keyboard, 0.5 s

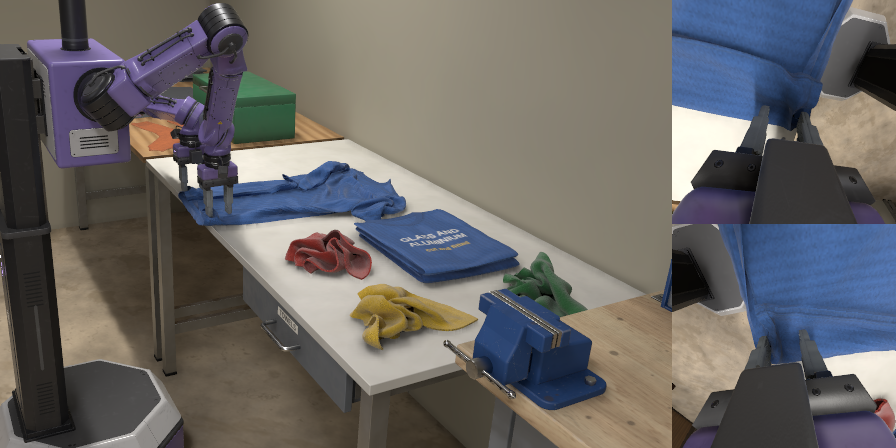R -275 714 1857, 2 100 1, 88 -2 47, 42. L -373 714 2038, 2 100 1, -88 2 -48, 42. Base. Camera 1546, 2 37 93, 100 -5 0

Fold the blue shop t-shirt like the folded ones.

R> d13 r48 w2 L> d12 r48 w6
